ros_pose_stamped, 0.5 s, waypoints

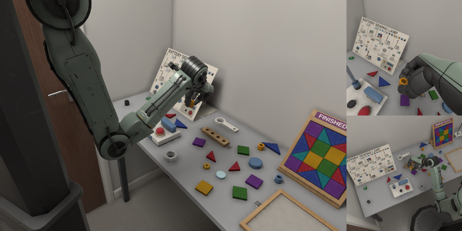R 526 -129 210, 10 34 -94, 96 -27 0, 17, tips 19 37 148, 31 72 150, 8 74 150, -14 51 67. Base. Camera -281 -465 704, 74 39 -54, 47 -88 2
pose: {position: {x: 0.5262, y: -0.1294, z: 0.2100}, orientation: {x: -0.783, y: -0.596, z: -0.143, w: 0.106}}
gripper: {position: 0.0174}
thumb: {thumb_x: 0.0193, thumb_y: 0.0367, thumb_z: 0.1483}
index: {index_x: 0.0308, index_y: 0.0719, index_z: 0.1502}
middle: {middle_x: 0.0084, middle_y: 0.0745, middle_z: 0.1496}
ring: {ring_x: -0.0137, ring_y: 0.0513, ring_z: 0.0669}
base: {forward: 0.0000, left: 0.0000, turn_left: 0.000}

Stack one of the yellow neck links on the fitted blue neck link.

pose: {position: {x: 0.5573, y: 0.0681, z: 0.2423}, orientation: {x: -0.652, y: -0.736, z: -0.121, w: 0.139}}
gripper: {position: 0.0024}
thumb: {thumb_x: 0.0213, thumb_y: 0.0518, thumb_z: 0.1439}
index: {index_x: 0.0300, index_y: 0.0640, index_z: 0.1479}
middle: {middle_x: 0.0080, middle_y: 0.0674, middle_z: 0.1467}
ring: {ring_x: -0.0137, ring_y: 0.0514, ring_z: 0.0668}
